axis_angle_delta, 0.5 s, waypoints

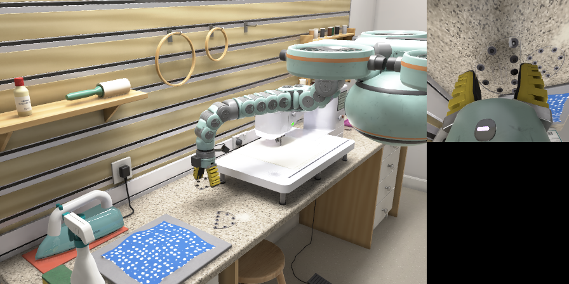R 526 367 95, 0 0 -100, -99 13 0, 64. Camera -384 1354 724, 62 -71 -34, -75 -66 -2

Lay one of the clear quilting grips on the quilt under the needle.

position: 0.1 0.0 13.0; rotation: 0.68 -0.73 0.05 0.2; gripper: 6.0
